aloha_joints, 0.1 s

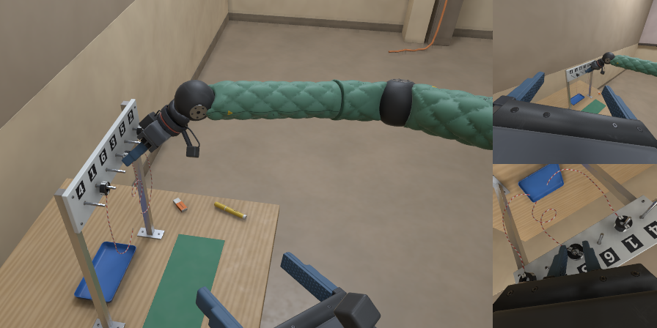R joints 69 42 -62 78 -116 52 -143, 1072 -291 429, 68 29 -67, -6 94 35, 29. L joints 69 64 -59 139 28 -40 -134, 682 144 669, 80 -60 -7, -60 -76 -26, 110. Torso joints 887. Camera 617 432 1077, 19 -75 -63, -97 -25 0
[1.203, 1.125, -1.024, 2.424, 0.492, -0.690, -2.337, 1.00, 1.209, 0.725, -1.081, 1.362, -2.021, 0.904, -2.489, 0.26, 0.887]

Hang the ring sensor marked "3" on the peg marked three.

[1.203, 1.126, -1.024, 2.425, 0.492, -0.690, -2.336, 1.00, 1.213, 0.710, -1.082, 1.333, -2.017, 0.898, -2.503, 0.21, 0.887]
